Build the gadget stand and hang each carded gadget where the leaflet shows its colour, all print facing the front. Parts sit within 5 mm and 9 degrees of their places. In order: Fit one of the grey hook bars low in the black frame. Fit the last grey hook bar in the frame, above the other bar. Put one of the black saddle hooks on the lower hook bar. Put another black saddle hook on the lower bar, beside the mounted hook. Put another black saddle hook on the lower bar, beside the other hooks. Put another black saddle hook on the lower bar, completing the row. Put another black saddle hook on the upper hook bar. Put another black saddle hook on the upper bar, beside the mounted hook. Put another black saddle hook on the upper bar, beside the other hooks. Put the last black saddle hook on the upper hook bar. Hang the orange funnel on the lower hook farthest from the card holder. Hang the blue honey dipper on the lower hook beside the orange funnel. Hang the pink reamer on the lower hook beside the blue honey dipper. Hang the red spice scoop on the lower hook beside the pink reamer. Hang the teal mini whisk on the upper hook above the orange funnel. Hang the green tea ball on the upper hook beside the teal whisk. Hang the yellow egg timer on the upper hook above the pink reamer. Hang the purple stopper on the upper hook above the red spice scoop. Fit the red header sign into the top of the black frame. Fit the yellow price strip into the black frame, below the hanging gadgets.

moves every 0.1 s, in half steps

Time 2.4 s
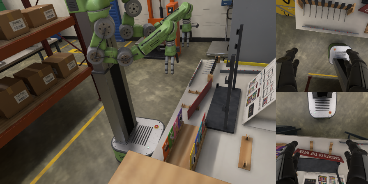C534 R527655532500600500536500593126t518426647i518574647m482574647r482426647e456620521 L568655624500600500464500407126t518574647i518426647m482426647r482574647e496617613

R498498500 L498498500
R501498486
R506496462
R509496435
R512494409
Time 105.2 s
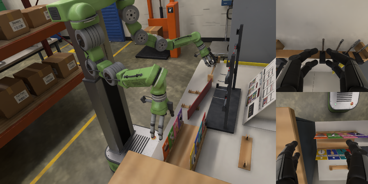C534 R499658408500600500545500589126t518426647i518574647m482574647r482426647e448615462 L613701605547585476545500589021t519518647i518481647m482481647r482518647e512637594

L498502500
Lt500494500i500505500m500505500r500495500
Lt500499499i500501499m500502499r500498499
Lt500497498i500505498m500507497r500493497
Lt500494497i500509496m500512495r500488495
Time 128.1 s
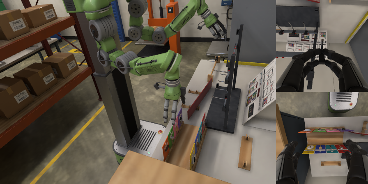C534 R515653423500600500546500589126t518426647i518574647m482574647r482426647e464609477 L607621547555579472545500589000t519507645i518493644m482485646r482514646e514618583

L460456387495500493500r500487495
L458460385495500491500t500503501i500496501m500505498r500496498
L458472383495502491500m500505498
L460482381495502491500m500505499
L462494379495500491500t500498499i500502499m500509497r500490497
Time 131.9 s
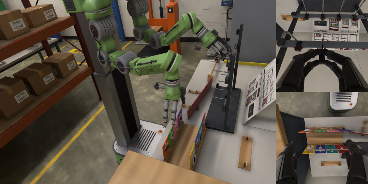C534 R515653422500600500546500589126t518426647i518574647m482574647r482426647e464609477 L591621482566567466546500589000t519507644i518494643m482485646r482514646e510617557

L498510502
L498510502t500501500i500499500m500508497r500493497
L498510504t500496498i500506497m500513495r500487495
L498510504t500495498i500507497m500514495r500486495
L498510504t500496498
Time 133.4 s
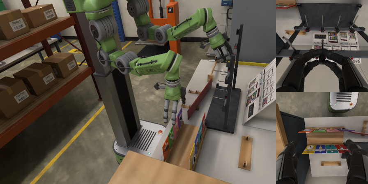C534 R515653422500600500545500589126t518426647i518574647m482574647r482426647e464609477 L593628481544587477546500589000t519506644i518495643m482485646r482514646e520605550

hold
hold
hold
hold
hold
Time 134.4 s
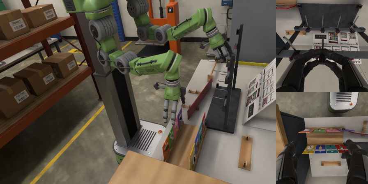C534 R515653422500600500546500589126t518426647i518574647m482574647r482426647e464609477 L593628481544587477546500589000t519507644i518494643m482485646r482514646e520605550

L498502500
hold
hold
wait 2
Lt500501500i500499500m500509497r500491497
Lt500508501i500492502m500501499r500499499
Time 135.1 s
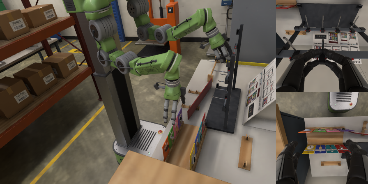C534 R515653422500600500546500589126t518426647i518574647m482574647r482426647e464609477 L593628480544587477546500589000t519508644i518493643m482485646r482515646e520605550

Lt500512502i500487503m500495500r500505500
Lt500511502i500488503m500494500r500506500
Li500492502m500494501
hold
Lm500494501r500501500
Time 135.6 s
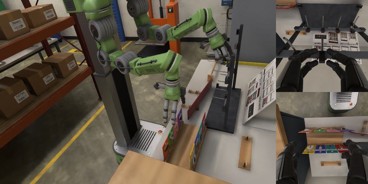C534 R515653422500600500546500589126t518426647i518574647m482574647r482426647e464609477 L593628480544587477546500589023t519520646i518481647m482482646r482521646e520605550

Lm500494501
Lm500498501r500499500
Lm500501500
L498492504t500499500i500501500m500503500r500498500
L489476509500500500500t500498499i500503499m500503499
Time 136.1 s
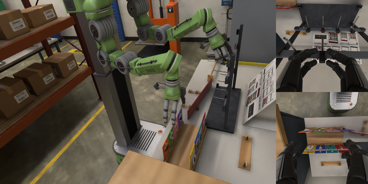C534 R515653422500600500546500589126t518426647i518574647m482574647r482426647e464609477 L593628480544587477546500589023t519519646i518481647m482479647r482519646e519605550

L482464518t500494498i500509497m500508497r500493498e498494504
L486470537t500499500i500501500m500501500r500499500e496504516
L496488560t500497500i500504499m500505499r500495499e495514532
Re502498498 L511510590t500503501i500496501m500498501r500503501e493530550
L524530613t500502501m500499501
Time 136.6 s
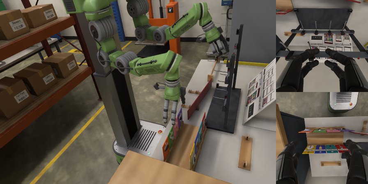C534 R515653422500600500545500589126t518426647i518574647m482574647r482426647e464609477 L592625496544586477547500588016t519517646i518485646m482483646r482516646e517608557

L529538624500498500500i500496501r500503501
L529540626
L529542626
L531544626500500498500
L531546622
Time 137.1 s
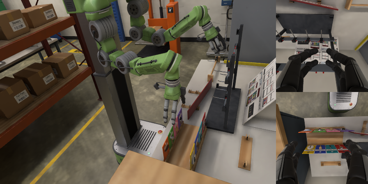C534 R515653423500600500546500589126t518426647i518574647m482574647r482426647e464609477 L601636529545586476547501589021t519519647i518482646m482482647r482518646e513619575

L534550620
L536550618
L538554619
L536554616
L534556616500498498500
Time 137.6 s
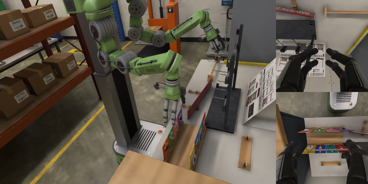C534 R515653423500600500546500589126t518426647i518574647m482574647r482426647e464609477 L611651560545586476547501589021t519519647i518482646m482482647r482518646e512625587

L530556616
L528556616
L524556617
L520558617
L514560618
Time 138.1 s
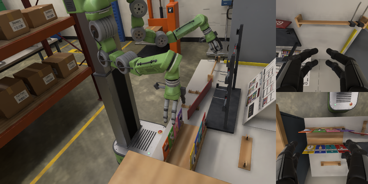C534 R515653423500600500546500589126t518426647i518574647m482574647r482426647e464609477 L618667592545586475546501589021t519519647i518482646m482482647r482518646e515629596

L512560616500498498500
L508558611
L507554603
L505550583
L504544559
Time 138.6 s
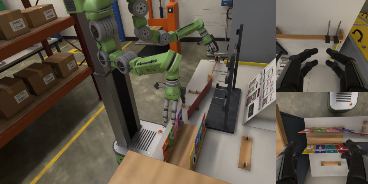C534 R515652423500600500546500589126t518426647i518574647m482574647r482426647e464609477 L621682619546585475546501589021t519519647i518482646m482482647r482518646e520631606

L502538534
L500536518
L497534508
L498530504
L498518500
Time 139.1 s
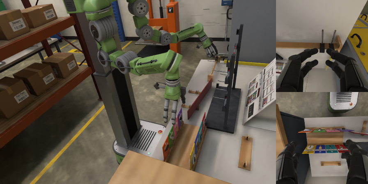C534 R515653423500600500546500589126t518426647i518574647m482574647r482426647e464609477 L622692623546585476546501589021t519519647i518482646m482482647r482518646e522633608

L498506500500500498500
L498498500
hold
hold
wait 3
L496498498
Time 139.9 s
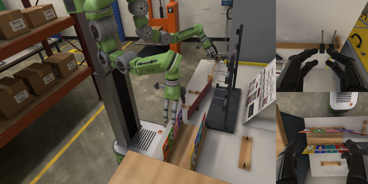C534 R515653423500600500546500589126t518426647i518574647m482574647r482426647e464609477 L622692623547585476546500589021t519519647i518482646m482482647r482518646e521633608

L496498496
hold
hold
hold
L500512502
L500526502
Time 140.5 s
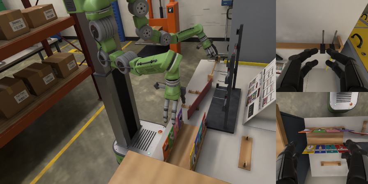C534 R515653423500600500546500589126t518426647i518574647m482574647r482426647e464609477 L622693622547585476546500589021t519519647i518482646m482482647r482518646e521633608

L498528500
L498524500
L498518498
L496516496
L495510493
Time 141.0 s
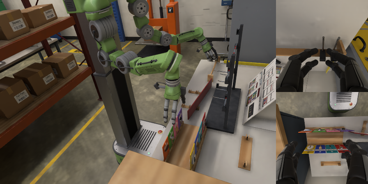C534 R515653423500600500546500589126t518426647i518574647m482574647r482426647e464609477 L622700622547585476546500589021t519519647i518482646m482482647r482518646e522634608

L493508493
hold
L496500498
hold
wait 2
L498500500t500495500i500504500m500505500r500495500
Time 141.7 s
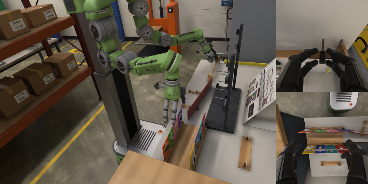C534 R515653423500600500546500589126t518426647i518574647m482574647r482426647e464609477 L621701621547585476546500589021t519519647i518482646m482482647r482518646e521635608

L498502500
Lt500494500i500504500m500505500r500495500
Lt500496500i500504500m500500499r500500499
Lt500498500i500502500m500504499r500497499
Lt500496498i500506498m500509497r500492497
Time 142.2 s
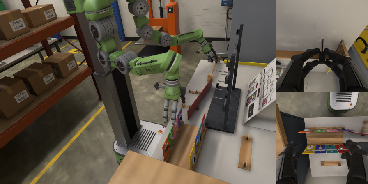C534 R515653423500600500546500589126t518426647i518574647m482574647r482426647e464609477 L621701621547585476546500589008t519512647i518487646m482485647r482516646e521635608

Lt500494496i500510495m500514495r500486495
Lt500493496i500510495m500514494r500486494
L498494500r500486495
L498476500t500500501i500500501m500510496r500490496
L498456500t500503501i500495502m500505498r500495498
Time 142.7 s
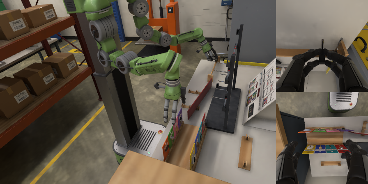C534 R516653423500600500546500589126t518426647i518574647m482574647r482426647e464609477 L621698621547585476546500589000t519507644i518493644m482486646r482515646e521635607

L500444498r500495499
L499440490t500501500i500499500m500507498r500493498
L501436470498500498500t500496499i500505498m500513496r500487496
L501432448t500495498i500508497m500514495r500486495
L502424426498500496500
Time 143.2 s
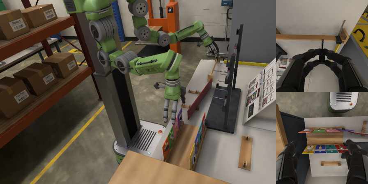C534 R515652423500600500546500589126t518426647i518574647m482574647r482426647e464609477 L622681613548584476545500589000t519507644i518494643m482486647r482515647e519633605

L503416410497500494500
L502414402495500493500t500504501i500495501m500505498r500495498
L500412401495502493500
L498414403497502494500t500503501
L496414403496502496500t500498499i500503499m500510496r500490496
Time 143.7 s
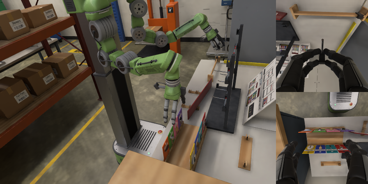C534 R515653423500600500546500589126t518426647i518574647m482574647r482426647e464609477 L622658587553580474545499589005t519510645i518489644m482485647r482515647e515630596

L488416402496502496500t500494498i500508497m500514494r500486494
L482416402496500496500
L476418401496500496500r500486495
L472420403t500501501i500500501m500510497r500490497
L468422404496502498500t500504502i500496502m500505499r500495499
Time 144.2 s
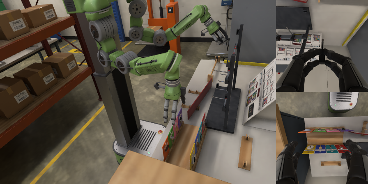C534 R515653423500600500546500589126t518426647i518574647m482574647r482426647e464609477 L616636560556578472545500589000t519507644i518493644m482486646r482515646e514624589

L462424403i500496502
L458424403498502498500t500499499i500501499m500510496r500490496
L454424405t500495497i500507497m500514494r500486494
Re502498498 L454426405498500498500i500507497m500514494e508474459
L454430403t500497499
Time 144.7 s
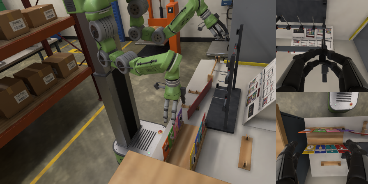C534 R515653422500600500546500589126t518426647i518574647m482574647r482426647e464609477 L605616533558576471545500589000t519507644i518494643m482486646r482515646e514617579

L459446395496500496500t500500501i500500501m500510497r500490497
L463468390495502491500t500503502i500495502m500505499r500495499
L473496397493502489500m500505498
L484516408491500487500t500501500i500498500m500508497r500493497
L495526431493500489500t500496498i500505498m500513495r500487495
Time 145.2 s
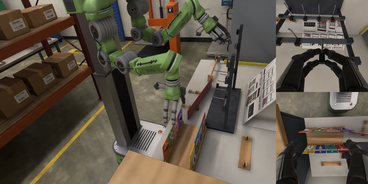C534 R515653422500600500546500589126t518426647i518574647m482574647r482426647e464609477 L598613506564570468545500589003t519509645i518490645m482485647r482515647e512616568

L503526454495502491500t500495497i500508496m500514494r500486494
L511524473t500496498i500507497
L516522486i500504498
L511514495t500504502i500495502m500505499r500495499
hold
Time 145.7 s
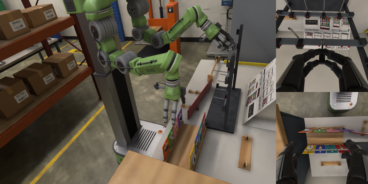C534 R515653422500600500546500589126t518426647i518574647m482574647r482426647e464609477 L600618499566567466546500589000t519508645i518492644m482485647r482515647e513618565

Lt500503501m500505498
Lt500498499i500503499m500510496r500490496
Lt500494498i500508497m500514494r500485494
hold
hold
Lt500501500i500499500m500510496r500490496
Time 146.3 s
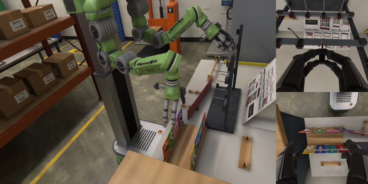C534 R515653422500600500546500589126t518426647i518574647m482574647r482426647e464609477 L600618499566567466546500589000t519507644i518494643m482486646r482515647e512619565

Lt500504501i500495502m500505498r500495498
hold
Lt500501500i500499500m500507497r500493497
Lt500496498i500506497m500513495r500487495
Lt500494498i500508497m500514495r500486495
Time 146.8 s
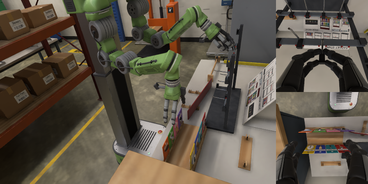C534 R515653422500600500546500589126t518426647i518574647m482574647r482426647e464609477 L600618499566567466546500589000t519508644i518493643m482486646r482515646e512619565

Lm500514495r500486495
L500498504t500497499
L499498506t500503502i500495502m500505499r500495499
Lt500503501
Lt500503501m500505498r500495498
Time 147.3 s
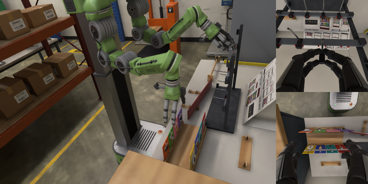C534 R515653422500600500546500589126t518426647i518574647m482574647r482426647e464609477 L601618500566567466546500589003t519509645i518490645m482485647r482516647e512619565

Lt500498499i500503499m500510496r500490496
Lt500495497i500508496m500514494r500485494
L498502502
L498506502t500497499i500505498
L498510504t500503502i500495502m500505498r500495498
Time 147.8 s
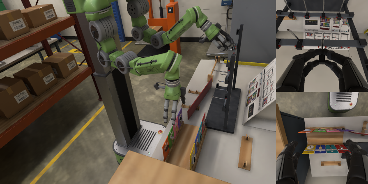C534 R515653422500600500546500589126t518426647i518574647m482574647r482426647e464609477 L600619500566567466546500589000t519507644i518494643m482486646r482515646e512619566

L498510504
L498510504t500503501
L498510504t500498499i500503499m500510496r500490496
L498512504502500500500t500495498i500508497m500514495r500486495
L498512504t500495498
